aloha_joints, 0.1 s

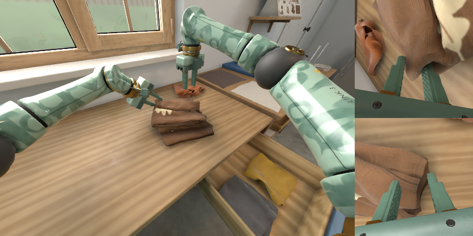R joints 126 28 -87 51 142 -132 -125, 704 -275 913, 0 -1 -100, 31 -95 1, 40. L joints 113 1 -88 50 -84 59 -137, 721 -127 850, 20 -69 -69, -20 66 -72, 26. Torso joints 102. Base. Head -23 40. Camera 266 -33 1138, 70 -30 -64, -39 -92 0
[1.980, 0.016, -1.532, 0.878, -1.468, 1.038, -2.399, 0.24, 2.205, 0.482, -1.527, 0.892, 2.482, -2.312, -2.183, 0.36, 0.102, 0.000, 0.000, 0.000, -0.398, 0.700]

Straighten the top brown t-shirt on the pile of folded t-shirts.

[1.993, 0.046, -1.533, 0.912, -1.466, 1.056, -2.391, 0.24, 2.205, 0.467, -1.529, 0.866, 2.481, -2.311, -2.178, 0.41, 0.102, 0.000, 0.000, 0.000, -0.397, 0.700]
